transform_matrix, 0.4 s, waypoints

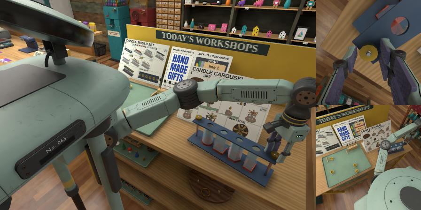R 461 -590 143, 0 -1 -100, 82 57 -1, 37. Base. Camera -120 -442 652, 72 40 -56, 48 -88 -2
matrix: -0.573 0.820 -0.004 0.461 0.820 0.573 -0.005 -0.590 -0.002 -0.006 -1.000 0.143; gripper: 0.037
base: 0.000 0.000 0.000

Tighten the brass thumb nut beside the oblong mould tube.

matrix: -0.996 0.084 0.002 0.462 0.084 0.996 -0.005 -0.590 -0.003 -0.005 -1.000 0.143
